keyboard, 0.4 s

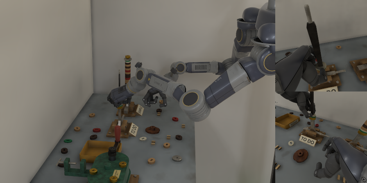R 92 703 1697, -1 87 -50, -100 1 4, 25, tips 16 19 107, 16 74 107, 6 44 74, -10 41 66, -21 39 59. L -77 648 1608, -1 87 50, 100 0 2, 13, tips 17 -27 107, 18 -65 108, 6 -45 63, -10 -43 56, -22 -42 51. Base. Camera 782, 0 34 94, 100 -1 0

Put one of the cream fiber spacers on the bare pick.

R> x1 L> z8 thumb -1 8 1 index -2 -8 1
